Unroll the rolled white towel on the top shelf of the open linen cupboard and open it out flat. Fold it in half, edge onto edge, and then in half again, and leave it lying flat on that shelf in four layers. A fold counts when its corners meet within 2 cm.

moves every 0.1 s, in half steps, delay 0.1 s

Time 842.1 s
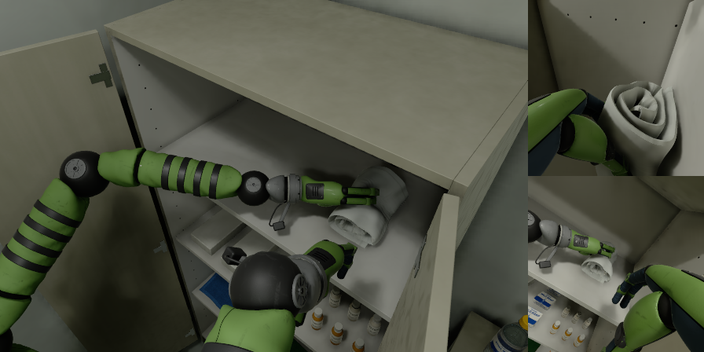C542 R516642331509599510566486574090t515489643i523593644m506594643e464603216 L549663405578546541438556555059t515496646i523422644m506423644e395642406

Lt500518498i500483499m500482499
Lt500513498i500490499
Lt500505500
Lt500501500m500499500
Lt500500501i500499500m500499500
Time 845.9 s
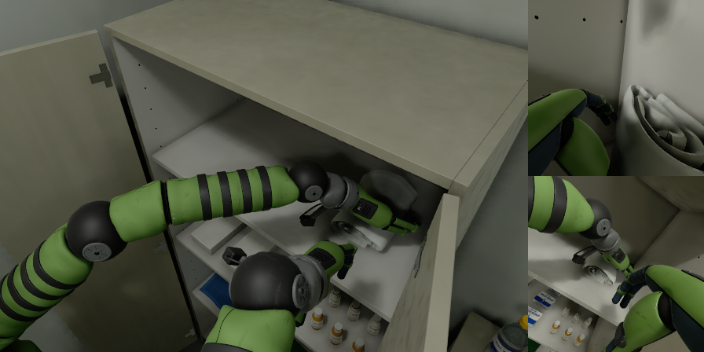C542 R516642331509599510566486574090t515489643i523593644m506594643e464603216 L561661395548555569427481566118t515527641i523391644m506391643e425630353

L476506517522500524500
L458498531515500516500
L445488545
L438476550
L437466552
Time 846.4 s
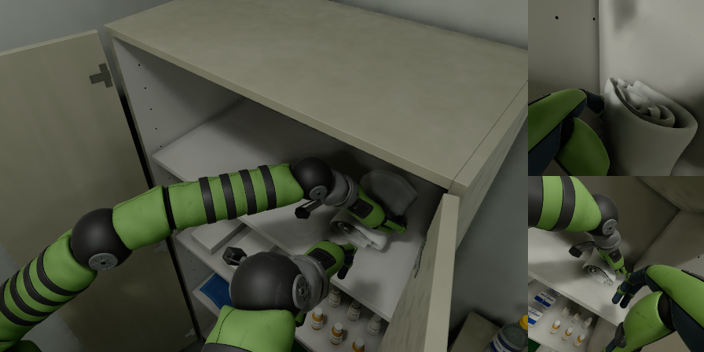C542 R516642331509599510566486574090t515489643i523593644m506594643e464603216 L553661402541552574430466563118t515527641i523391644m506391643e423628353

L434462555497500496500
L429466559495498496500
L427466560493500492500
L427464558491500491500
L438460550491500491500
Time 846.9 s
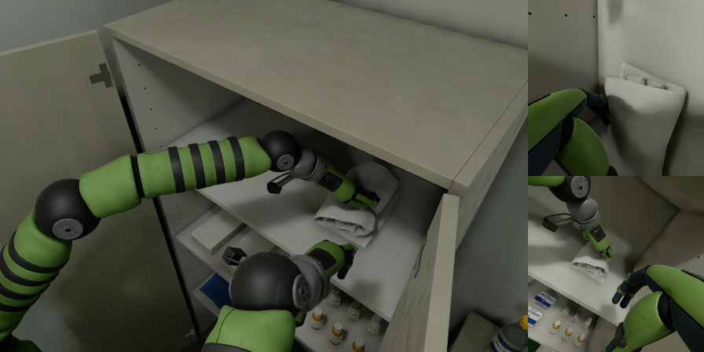C542 R516643331509599510566486574090t515489643i523593644m506594643e464603216 L539653414543553573429471564118t515527641i523391644m506391643e409617361

L453460537493500492500
L472468522
L486478511
hold
hold
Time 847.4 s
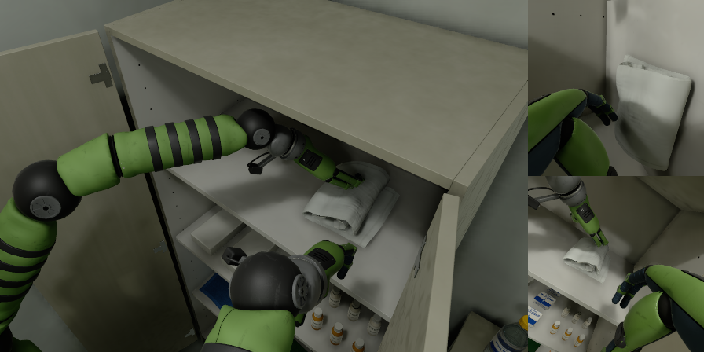C542 R516643331509599510566486574090t515489643i523593644m506594643e464603216 L534648419545554571428475565118t515527641i523391644m506391643e403614365

hold
hold
hold
L496498500
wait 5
R506500512502500501500
R516504528501500503500
R534510554501498507500 L496498500
R548514576504496511500
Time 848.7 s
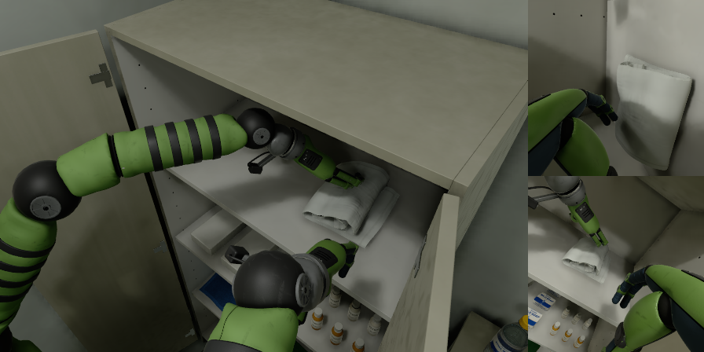C542 R518643333508599511566487574090t515489643i523593644m506594643e464601220 L533648419545554571428475565118t515527641i523391644m506391643e403614365

R559518593505496513500
R564520602505496513500
R567520606505496513500
R569522606505494513500
R569522605506494514500
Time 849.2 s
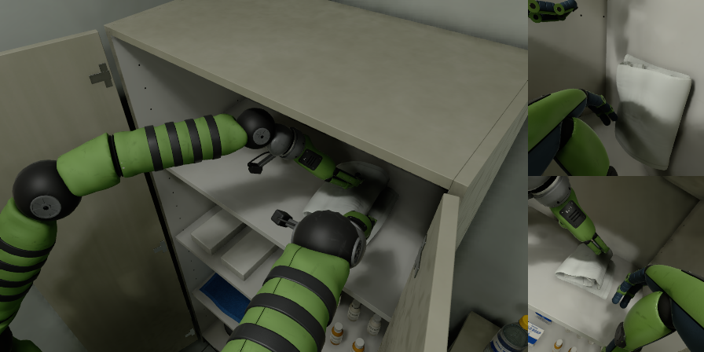C542 R532648356496599513564492576090t515489643i523593644m506594643e468596247 L533648420545554571428475565118t515527641i523391644m506391643e403614365

R569522605506496514500
R568522604506496514500
R566526603505496513500
R562534601506496512500
R558546597505498509500
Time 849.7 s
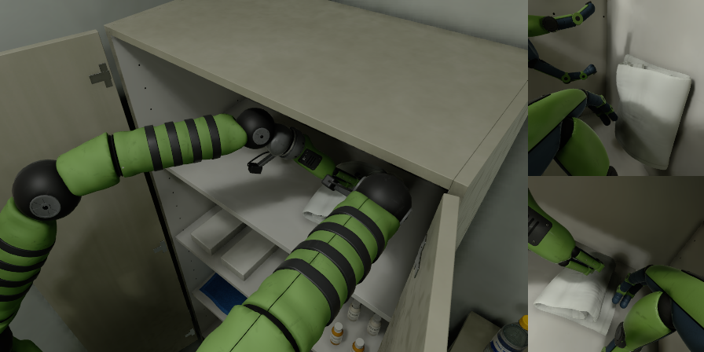C542 R545653376486598516562496578090t515489643i523593644m506594643e478603276 L533648420545554571428475565118t515527641i523391644m506391643e403613365

R550556586
R539564570
R526566548
R513560528
R503546512
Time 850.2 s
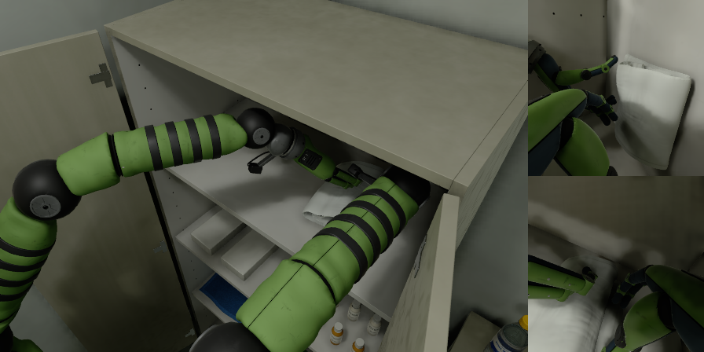C542 R555665392483597517562497579090t515489643i523593644m506594643e486613291 L533648420545554571428475565118t515527641i523391644m506391643e402613365

R501532503500500500500
R498516499
hold
hold
hold
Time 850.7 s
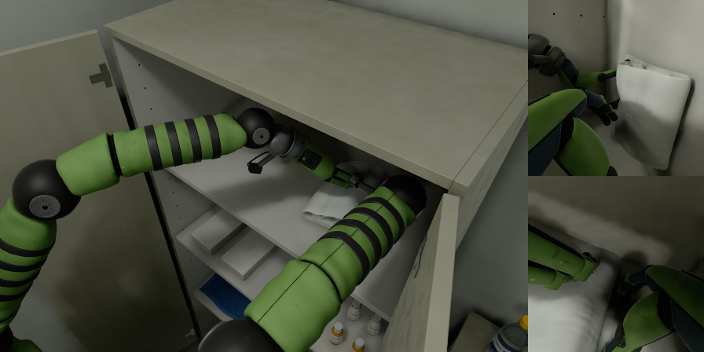C542 R555671393483597517562497579090t515488643i523593644m506594643e487614292 L533648420545554571428475565118t515527641i523391644m506391643e402613365

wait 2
Rt501500500
R496500498m500499501
R496502498
R498504499
R497506501
R497508501
hold
Rt499500501
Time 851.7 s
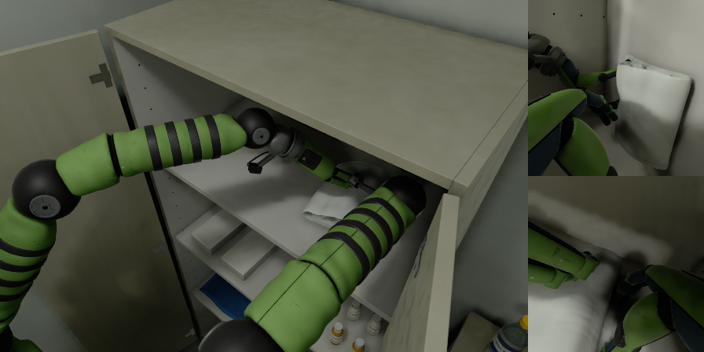C542 R556672393483597517562497579090t516488643i523593644m506593644e487614292 L533648419545554571428475565118t515527641i523391644m506391643e403613365

hold
Rm500501500
R496506498t499501500
hold
Rt499502500m500501500
L501496494
L508494488
L526498475
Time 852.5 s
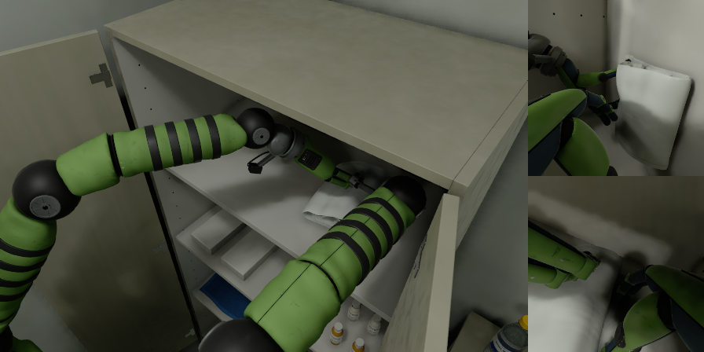C542 R555672393482597517562497579090t515488643i523593644m506594644e487614292 L534648419545554571428475565118t515527641i523391644m506391643e403614364

L544508459
L552534452
L547558454e544524473
L526576475
L503578490
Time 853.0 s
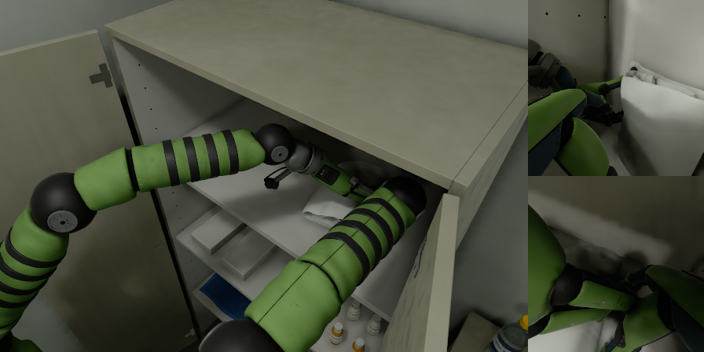C542 R556672393482597517562497578091t515488642i523594644m507594644e488614292 L543654412545554571427476564118t515527641i523391644m505395644e410618360

Rt499502501 L480566510m502496499
L457532530502500501500m502495499
R495504502 L436498549
L426476562m500499500
L417472571m499501500
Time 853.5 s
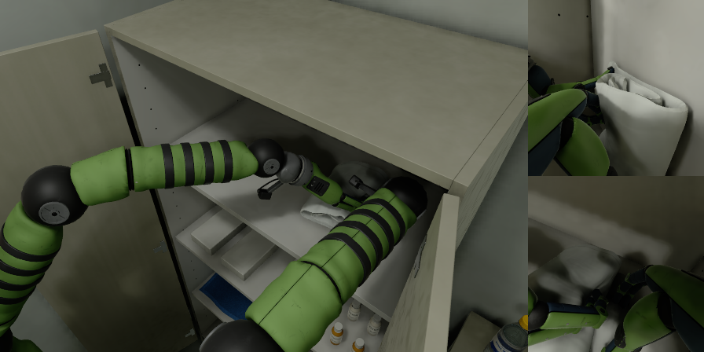C542 R556672393482597517562498579091t515488643i523594644m506594644e487614292 L535662418545554571427476565118t515527641i523390643m507390643e403614365

L411478575
Ri501500500 L406490579
Rm499500500 L403500582
Rt500503501 L403512582i500502501
L402518584
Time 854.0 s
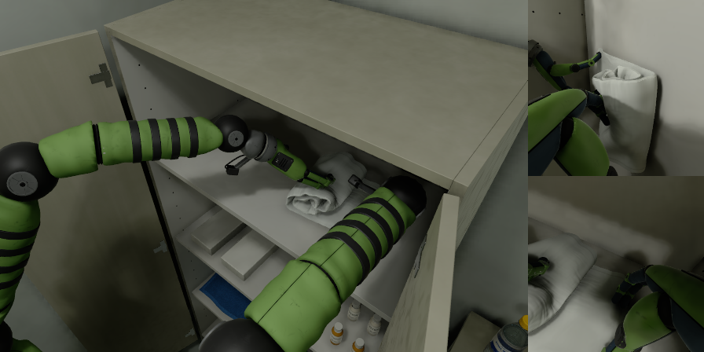C542 R556672393482597517562498579091t514488643i524593644m506594644e487614292 L516659435545554571427476565118t515527641i522390643m506391643e387609375

Rt501503501 L408518580i501503501e438496541
Ri499500500 L415506575
L432480558i502505501
L451454541
L474438521i503504501
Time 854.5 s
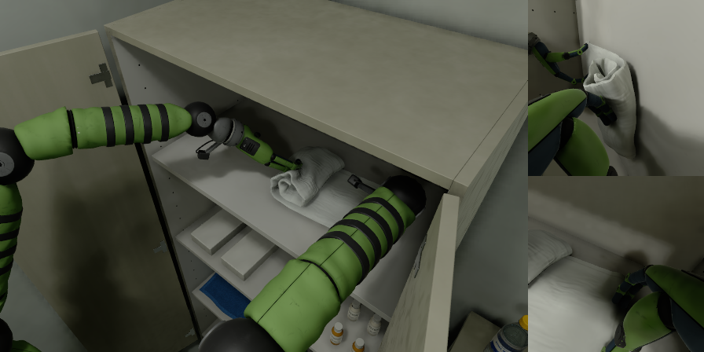C542 R555672393482597517562498579090t515488643i523593644m505594644e487614292 L500659449545554571427476565118t515527641i523393644m506391643e375608382

Rm501500500 L490436506
L496454498i500498499
L499474497i499497499
hold
hold
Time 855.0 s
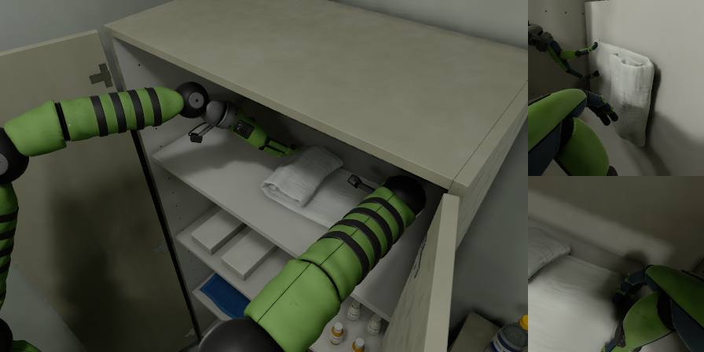C542 R555672393482597517562498579090t515488643i523593644m506594643e487614292 L499650450545554571428476565118t515527641i523392644m506391643e375607380

Rt500503502
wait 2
Rm500500501
L501500498
Rt500503500
hold
Rm499500500
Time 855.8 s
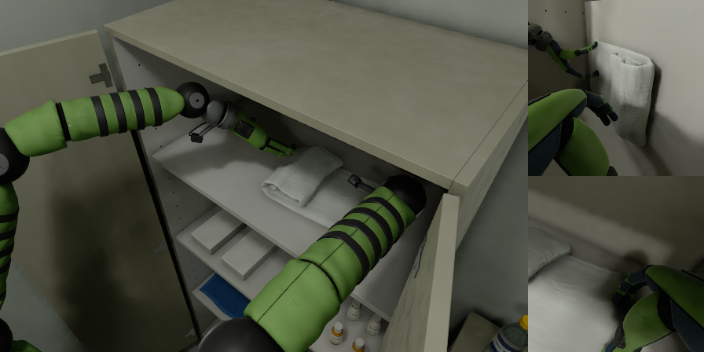C542 R555672393482597517562498579090t515488643i523593644m506594644e487614292 L499651450545554571428476564118t515527641i523392644m506391643e375607380

hold
hold
Rt500502501
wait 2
R502504492497502496500m500500499 L509496486
R507504486495504493500 L522494473
R515504474490506489500 L546492451
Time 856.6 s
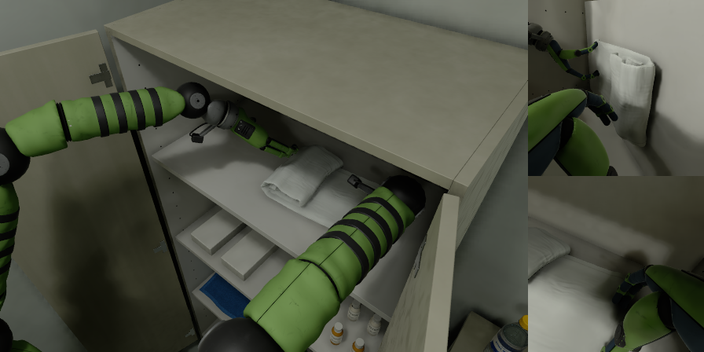C542 R556672393484597516562498578089t516489643i523594644m506593643e487613292 L500650449545554571428476565118t515527641i523392644m506391643e376607380

R522502464486508482500 L565492434
R524502460485510481500t498501501 L581496419
R522502464485508484500m500500501 L589500412
R515504474490506489500 L586512413
Rt497500500 L583526420e570516461
